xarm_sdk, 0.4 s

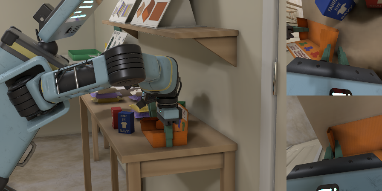R 512 -213 14, 1 0 -100, 4 100 0, 6. L 523 20 43, -3 -61 -79, 6 79 -61, 23. Base. Camera 115 -1609 461, 22 96 -20, 97 -23 -3
right.set_servo_cartesian([511.6, -212.5, 13.9, -180.0, 0.6, 177.7])
right.set_gripper_position(48)
left.set_servo_cartesian([522.7, 20.1, 42.6, -142.1, 0.9, 176.5])
left.set_gripper_position(181)
base.move(0.0, 0.0, 0.0)

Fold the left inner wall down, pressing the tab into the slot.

right.set_servo_cartesian([511.7, -211.4, 10.0, -180.3, 0.5, 178.0])
right.set_gripper_position(46)
left.set_servo_cartesian([522.5, 16.4, 31.7, -143.3, 0.3, 176.6])
left.set_gripper_position(172)
